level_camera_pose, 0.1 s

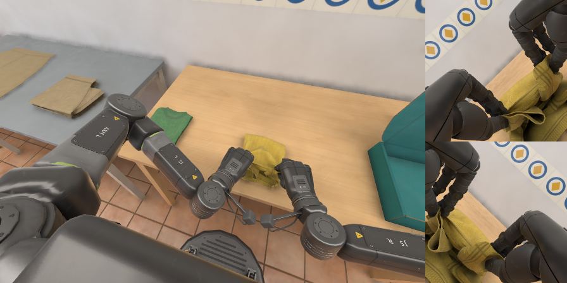R 210 492 246, 6 81 58, -4 -58 81, 0, tips 15 40 125, 23 52 126, 5 50 126, -13 47 121, -28 49 109. L 104 493 276, 29 81 50, -52 58 -63, 0, tips 17 -40 125, 23 -51 126, 9 -51 127, -13 -47 122, -28 -49 109. Base. Head 18 51. Camera 566, -1 80 60, 100 2 0
R552623311506581558496442581000t500500500i500500500m500500500r500500500l500500500 L526623319529581550448558437000t500500500i500500500m500500500r500500500l500500500 B500500500 E500500

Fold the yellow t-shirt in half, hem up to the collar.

Rt503533484i495479490m500490495 Lt502465483i496519491m497512493r500499500
